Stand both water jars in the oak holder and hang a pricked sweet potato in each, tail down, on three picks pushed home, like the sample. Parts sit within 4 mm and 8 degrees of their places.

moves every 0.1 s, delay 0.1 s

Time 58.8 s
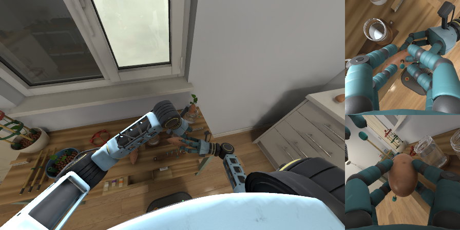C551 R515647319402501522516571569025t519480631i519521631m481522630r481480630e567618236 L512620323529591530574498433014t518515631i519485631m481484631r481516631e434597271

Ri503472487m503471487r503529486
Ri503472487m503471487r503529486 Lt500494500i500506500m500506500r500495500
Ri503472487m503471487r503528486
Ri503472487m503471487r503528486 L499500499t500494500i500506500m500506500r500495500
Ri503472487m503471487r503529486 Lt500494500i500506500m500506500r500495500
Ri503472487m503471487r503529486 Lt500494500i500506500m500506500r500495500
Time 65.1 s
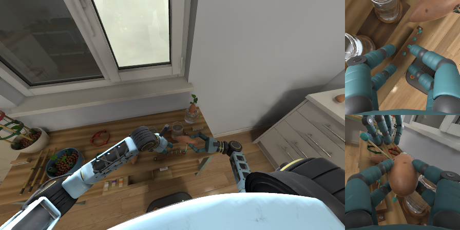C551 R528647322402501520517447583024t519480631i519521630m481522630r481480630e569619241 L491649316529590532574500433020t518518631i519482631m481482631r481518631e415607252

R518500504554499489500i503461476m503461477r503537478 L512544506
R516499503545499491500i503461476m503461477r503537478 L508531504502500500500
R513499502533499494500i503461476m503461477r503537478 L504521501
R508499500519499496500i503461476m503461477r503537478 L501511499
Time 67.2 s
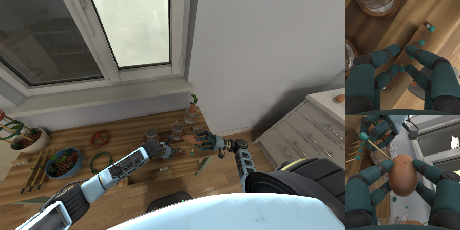C551 R535648324402501518504404527025t519480631i519521630m481522630r481480630e571619245 L495671318529590533574501433004t518510631i519490631m481488632r481512632e422611250

Ri503471486m503470486r503527487 Lt500495500i500505500m500500499
Ri503471486m503470486r503527487 L499498499t500495500i500505500
Ri503471486m503470486r503527487 L499490499t500498499i500504498m500508498r500492498
Ri503471486m503470486r503527487 L499481498t500496497i500509495m500512496r500487495
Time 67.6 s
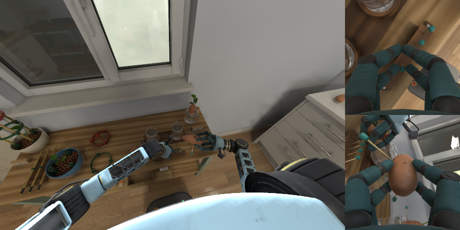C551 R535648324402501518504404527025t519480631i519521630m481522630r481480630e571619245 L495670318529590533574501433000t518506631i519493632m481489631r481513631e422611250

Ri503471486m503470486r503527487 L499472498t500499498i500504497m500507498r500492498e492494506
Ri503471486m503470486r503527487 L500465498
Ri503471486m503470486r503527487 L501456499499500500500
R498499499i503471486m503470486r503527487 L502447500
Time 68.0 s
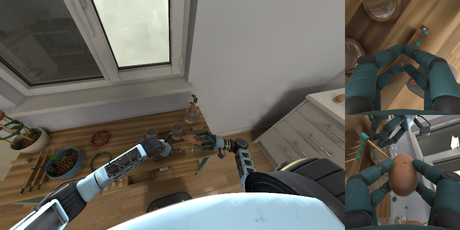C551 R536648324402501518504404527025t519480631i519521630m481522630r481480630e571619245 L495659318529590533574501433000t518507630i519494630m481489631r481512632e419609252

R492499497i503471486m503470486r503527487 L505438500
R484499495i503471486m503470486r503527487 L508431501499500500500e504486524
R474499493i503471486m503470486r503527487 L512428502498500500500
R466499491i503471486m503470486r503527487 L516428503
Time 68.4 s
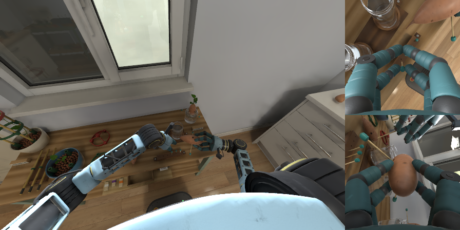C551 R531647323402501518504404526025t519480631i519521630m481522630r481480630e568619243 L497636319529590532574500433000t518507630i519494630m481489631r481512632e420604259

R462499491500500501500i503471486m503470486r503527487 L522435504498500500500
R464499491i503471486m503470486r503527487 L528444505
R470499492i503471486m503470486r503527487 L531462506
R477500493i503471486m503470486r503527487 L529480507
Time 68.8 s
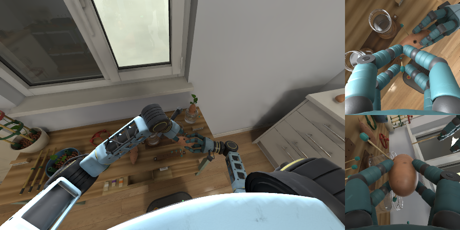C551 R519647320402500518505404527025t519480631i519521630m481522630r481480630e563620239 L506617321529591530574499433000t518507630i519494630m481489631r481512632e430598270

R486499495i503471486m503470487r503527488 L520498505
Ri503471486m503470487r503527488 L511508502500500500500
Ri503471486m503470486r503527487 L503509500
Ri503471486m503471486r503527487
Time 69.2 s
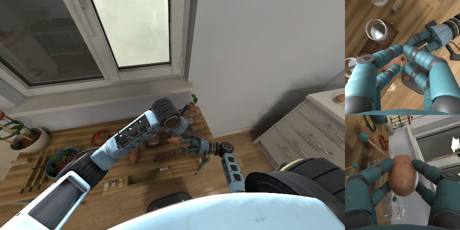C551 R515647319402500518505404527025t519480631i519521630m481522630r481480630e561619238 L511617322529591530574499433000t518507630i519494630m481489631r481512632e434598271

Ri503471486m503471486r503527487
Ri503471486m503471486r503527487
Ri503471486m503471486r503527487
Ri503471486m503471486r503527487
Ri503471486m503471486r503527487
Ri503471486m503471486r503527487
Ri503471486m503471487r503527488 L501501500499500500500
Ri503471486m503471487r503527488 L502502501
